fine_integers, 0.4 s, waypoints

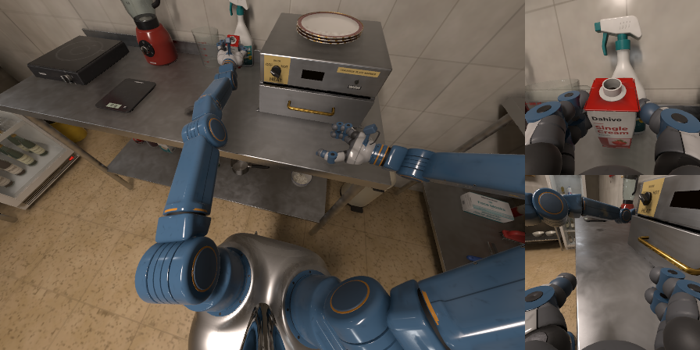R 457 -98 88, 33 92 -21, 94 -34 0, 85, tips 0 -55 116, 15 53 117, -15 53 117. L 868 360 128, 97 20 12, 20 -98 -2, 48, tips 0 37 116, 16 -34 117, -15 -34 117. Camera 48 17 494, 51 13 -85, 25 -97 0
45746,-9774,8750,-16389,-11498,-13296,8528,0,-5482,11613,1538,5298,11717,-1516,5315,11718,86848,36017,12839,-19707,-1791,-22186,4796,0,3669,11577,1557,-3419,11738,-1527,-3355,11686

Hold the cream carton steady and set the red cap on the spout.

45693,-9788,8781,-16383,-11501,-13305,8590,0,-5593,11587,1538,5335,11714,-1516,5351,11715,86714,36101,10739,-19487,-1748,-22337,3278,0,2747,11334,1501,-2576,11513,-1480,-2660,11488
